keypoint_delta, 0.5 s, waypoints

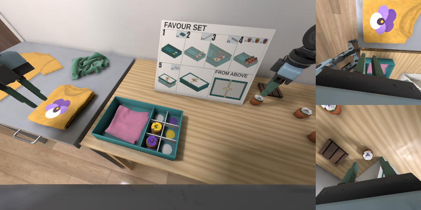R 452 339 337, -1 100 1, -71 0 -70, 62. L -357 261 213, 15 99 -7, 43 0 90, 20. Base. Head 0 53. Camera 432, 0 80 60, 100 0 0

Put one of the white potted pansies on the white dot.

R504511503500498501501500501 L500500501501500498502500498 B500500500
